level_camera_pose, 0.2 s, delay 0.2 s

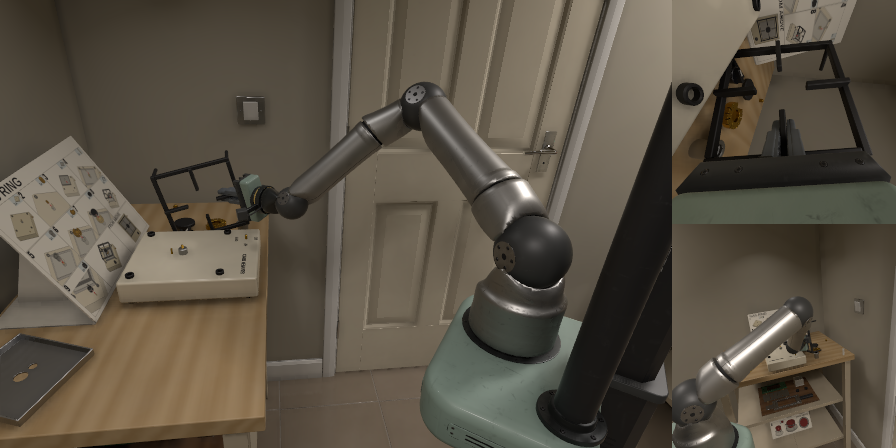R -274 449 1041, -84 16 53, -22 -97 -6, 8. Base. Camera 582, 2 45 89, 100 -4 0
R432612510416516553478403494008 B500500500

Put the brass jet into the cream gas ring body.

R439612512416514553480402494000
